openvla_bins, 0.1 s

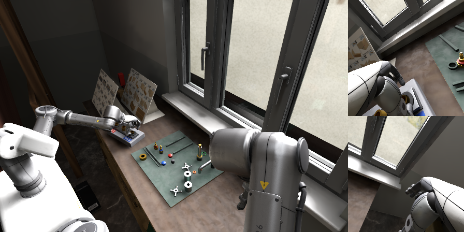R 217 196 513, 5 82 58, 96 -20 20, 104, tips 9 -10 133, 25 112 135, 7 113 135, -11 113 131. L -257 102 1334, 5 81 58, -62 48 -62, 30, tips 14 -19 122, 17 -83 123, 7 -47 80, -11 -44 71. Base. Camera 1690, -5 -82 -57

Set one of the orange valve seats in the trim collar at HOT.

128 128 128 128 128 128 255 128 128 128 128 128 128 128 128 128 128 128 128 142 133 117 127 122 124 74 128 128 128 128 128 128 128 128 128 128 128 128 128 128 128
